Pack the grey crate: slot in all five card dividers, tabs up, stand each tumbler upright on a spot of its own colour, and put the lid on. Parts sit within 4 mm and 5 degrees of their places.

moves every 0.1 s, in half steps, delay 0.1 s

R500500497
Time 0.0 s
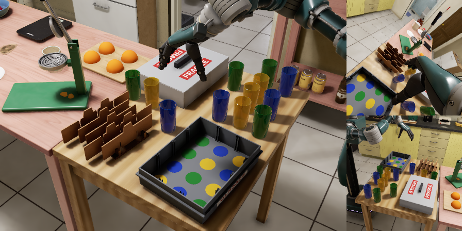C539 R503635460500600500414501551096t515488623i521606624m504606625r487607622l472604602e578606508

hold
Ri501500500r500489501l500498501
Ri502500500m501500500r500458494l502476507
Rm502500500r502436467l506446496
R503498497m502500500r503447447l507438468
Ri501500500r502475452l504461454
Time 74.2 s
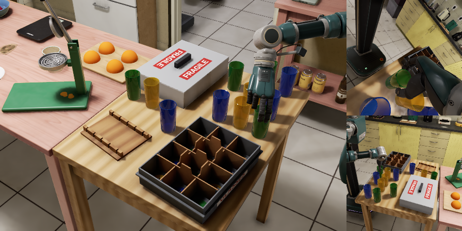C539 R567688484501600500482500402055t515512624i524583626m506582625r490540566l479539560e646631519

Rt500504500i500495500m500495500
Rt500504500i500495500m500495500
Rt500499500i500495500m501500500
Rt500502500i500499500m500499500
Rt500508499i500498499m500497499r500500499l500500499
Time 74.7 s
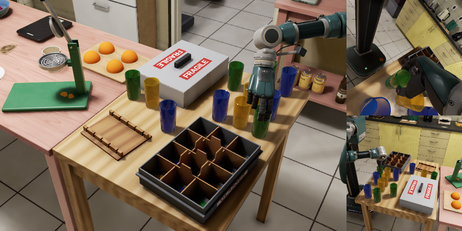C539 R567688484501600500482500402048t515514624i524577626m506577626r490540566l479539560e646631519

Rt501514498i499496499m500494498r500500497l501500497
Rt501514498i499494499m500494498
R500486497t501513498i499493499m500493498r500500497
R499462496r500500497l501500497
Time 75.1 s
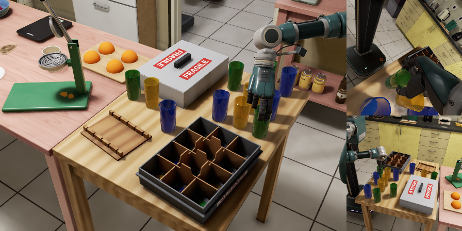C539 R567688484501600500482500402046t515516624i524577625m506577625r490540563l479539557e646631519

R490440485
R478426465i499492499r500500497
R462428444501498499500m500495499r500501497l500500498
R450440430e428502514
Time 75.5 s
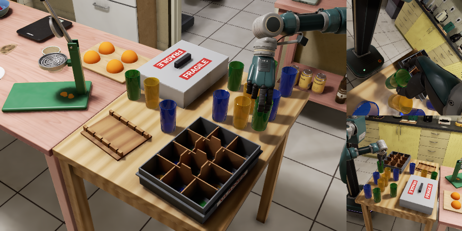C539 R563675480501600500482500402045t515516624i524577625m506576625r490540560l479539554e644630520

R445454422e414498512
R442464416r500501498l500501498
R442472413
R440478412
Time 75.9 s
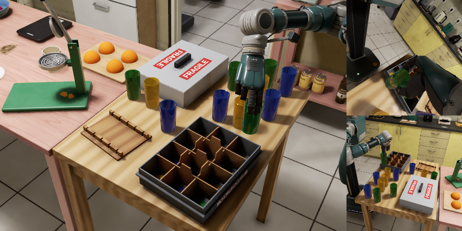C539 R551666464502600501483501402045t515516624i524577625m506576625r490541558l479540552e626630522

R439482414r499501499l500501499
R437486412
R437488412e396494472
R440490412e403494468
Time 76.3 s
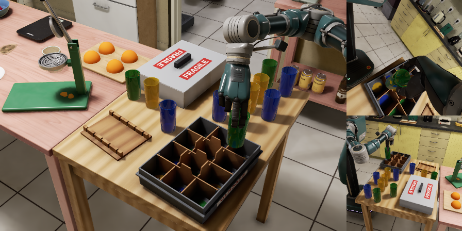C539 R538663446502600501483501402045t515516624i524577625m506576625r490542556l478541551e603632519

R440490412499498501500e404494461
R440492412e406492454
R437490412
R439490414
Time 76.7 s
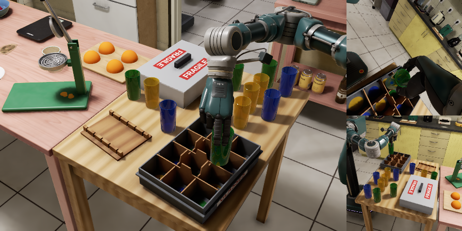C539 R525661428502600501484501401045t515516624i524577625m506576625r490542556l478541551e581630511

R448492422
R458494437
R472496460
hold
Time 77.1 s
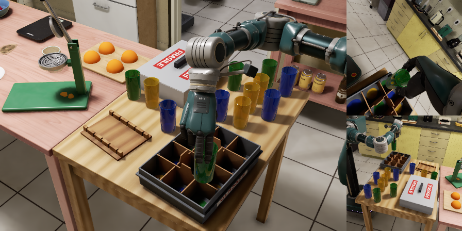C539 R514660413502600501484501401045t515516624i524577625m506576625r490542556l478541551e566628500

R499500496
hold
hold
hold
R499526496500500497500
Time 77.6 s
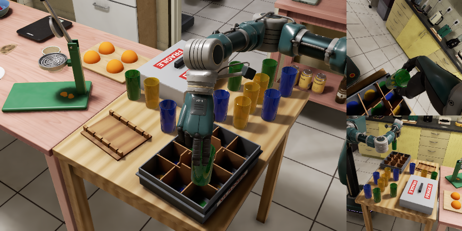C539 R513660412501600500483501401045t515516624i524577625m506576625r490542556l478541551e564628498

R497556497500500494500
R497580497e504536499
R499586499
R500578497
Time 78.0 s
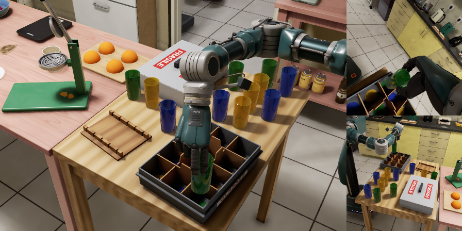C539 R513670412504600500484501401045t515516624i524577625m506576625r490542556l478541551e564633497

R500566497
R500548497
R501532499
R501514499
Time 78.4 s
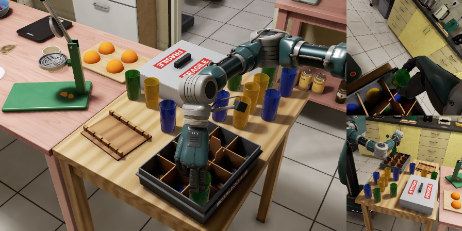C539 R513685412504600500484501401045t515516624i524577625m506576625r490542556l478541551e566641497

hold
hold
R500500497t500510499i500494500m500496500r500501499
R500500497501498499500t500503500i500498500m500499500r500501500
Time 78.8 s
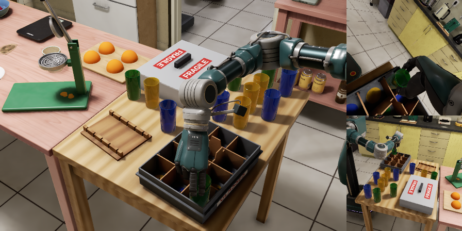C539 R513687412504600500484501401045t515516624i524577625m506576625r490542556l478541551e566642497

Rt500499500i500501500m500501500r500499500
Rt500499500r500499500
Rt500498500i500502500m500502500
R501496499t500498500i500503500m500503500
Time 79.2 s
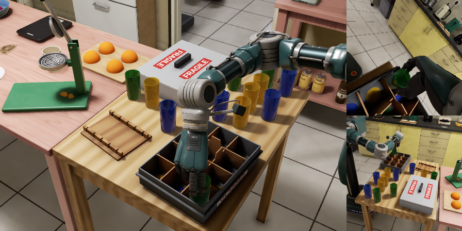C539 R513687412504600501484501401048t515514624i524578625m506577625r490542556l478541551e566642497

R503476497t500495500i500506500m500507500r500500502l500499501
R504454501t500493500i500508500m500509500r500499504l501498503
R516446518l501499505
R529450539500498500500r500499506
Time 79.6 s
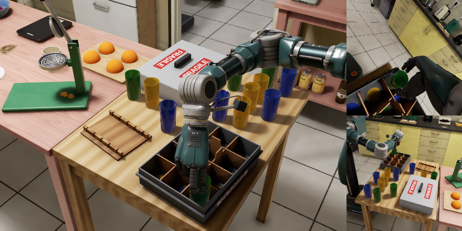C539 R513682413504600501484502401058t515510624i524584625m506583625r490541558l478540552e565640497

R545462563500494500500l500500502e552476550
R555472575500492503500m500501500r500500504l500500502
R561484584501490501500r500500502
R563492585500490500500r500500502l500500502
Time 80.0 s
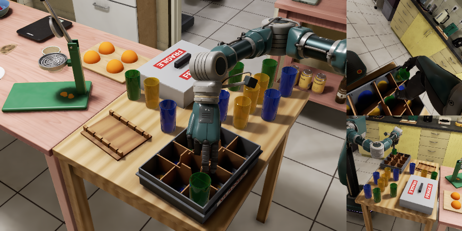C539 R521673425503600501488501401065t515507624i524587625m506587625r490540564l478540556e576635507

R561498584500490500500l500500502
R563502585500490500500
R561504586501490499500r500500501e594496535
R561508586501492499500l501500501e593488528
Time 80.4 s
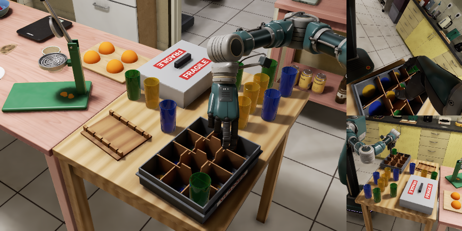C539 R534673443502600500495501400066t515506624i524587625m506587625r490540566l478539559e594636516

R561508584501492499500
R561510584500490500500
R561510584500490500500
R561510586501490501500
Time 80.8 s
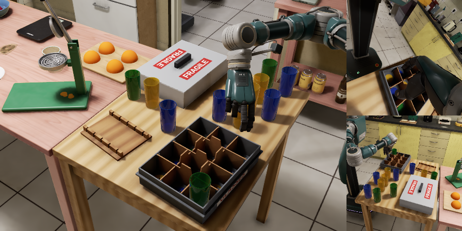C539 R547674462502600500501500400066t515506624i524587625m506587625r490540566l479539559e614634521

R561508586501490501500
R560508585501492499500
R560510585501492499500
R560510585500490500500
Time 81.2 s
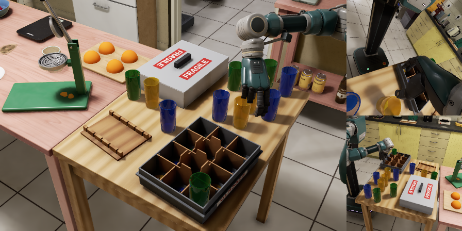C539 R560676480501600500508500400066t515506624i524587625m506587625r490540566l479539559e632632521

R561510584500490500500
R558510581501492501500
R549510567503492500500
R536506549501494499500
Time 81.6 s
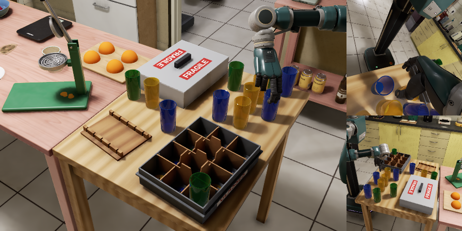C539 R573679498500600500514500401066t515506624i524587625m506587625r490540566l479539559e645629519

R520504525
hold
hold
hold
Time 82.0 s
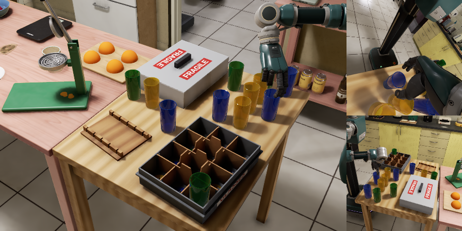C539 R578680505501600500517500401066t515506624i524587625m506587625r490540566l479539559e649628518

hold
R500514497
R499530496
R500538494e496500501
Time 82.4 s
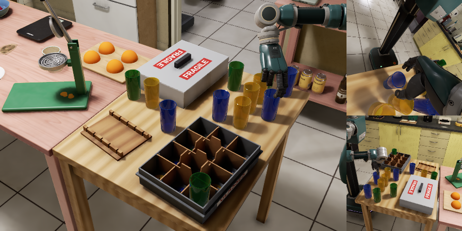C539 R578681505501600500517500401066t515506624i524587625m506587625r490540566l479539559e649629518

R501534496
R501520499
hold
R500500497
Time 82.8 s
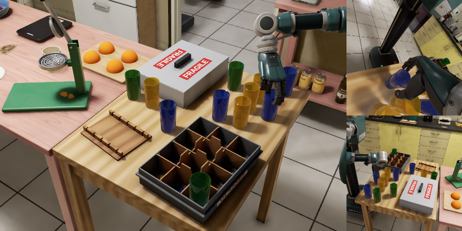C539 R578688505501600500517500401066t515506624i524587625m506587625r490540566l479539559e648629519

hold
Rt500503500i500497500m500497500
Rt500506500i500495500m500495500
hold
Rt500505500i500495500m500495500
Rt500504500i500495500m500495500
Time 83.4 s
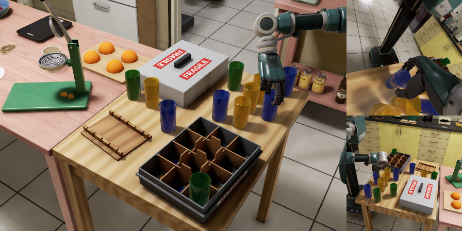C539 R578688505501600500517500401057t515511624i524583625m506583625r490540566l479539559e648629519

Rt500504500i500495500m500495500
Rt500504500i500495500m500495500
Rt500504500i500495500m500495500
Rt500499500i499500500m500499500
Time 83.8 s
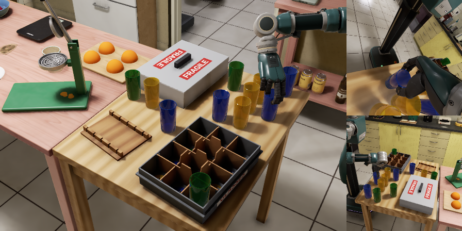C539 R578688505501600500517500401048t515514624i524577626m506577625r490540566l479539559e648629519

Rt501505500i499498500m500499500r500500499
Rt501510499i499496499m500497499r500500497l500500498
Rt501515498i500494499m500495499
R500494497t501513498i500494499r500500497l501500497
R500472497t501514498i500492499m500493498r500500497
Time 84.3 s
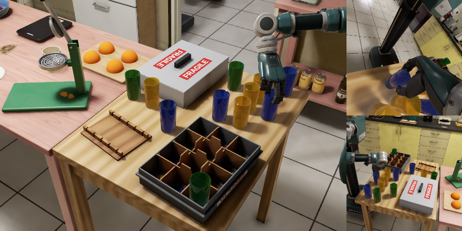C539 R578688505501600500517500401046t515516624i524577625m506577625r490540564l479540558e648629519

R498442493r500500497l501501498
R493414482500502500500r500500497l500500498
R485400469i499492499r500500497l500500498
R472404451500504500500
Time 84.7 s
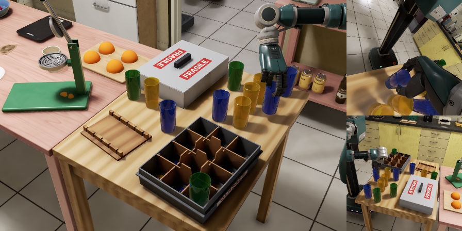C539 R577677504501600500516500401045t515516624i524577625m506576625r490540561l479540555e648627519

R459420433500506500500m500494499r500501497l500501498
R449442418500508500500
R443460409500508500500e441496513
R440476404500508500500r500501498l500501498e429500510
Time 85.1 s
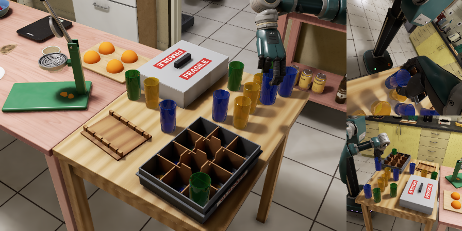C539 R569661491501600501513500401045t515516624i524577625m506576625r490541558l479541553e640627521

R440486401499508501500e427506507
R440496401499510501500e422510503
R440498401499510501500r499502499e418506499
R440500401499510501500e412504493
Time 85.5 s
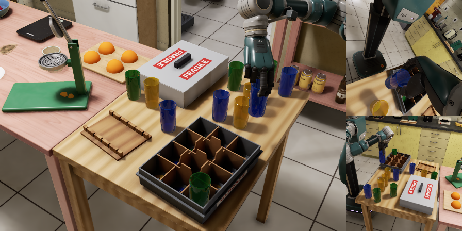C539 R556657471501600501507501400045t515516624i524577625m506576625r490541556l478542551e624627522

R439502402499508501500e411504489
R439502402499508501500
R442504405499508501500
R452508423500508500500
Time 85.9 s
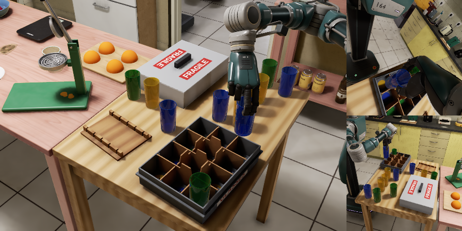C539 R543658451501600500500500400045t515516624i524577625m506576625r490543556l478542551e603628520

R466510446
R484506471500504503500
hold
hold
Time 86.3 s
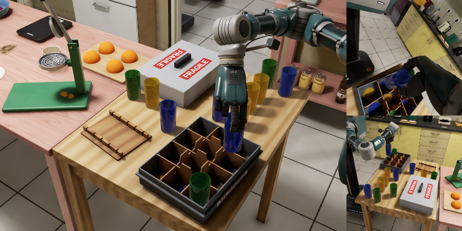C539 R536659439501600500497500400045t515516624i524577625m506576625r490543556l478542551e591629516

hold
R497528497
R496558496500500497500e507526501
R497580497e508534500
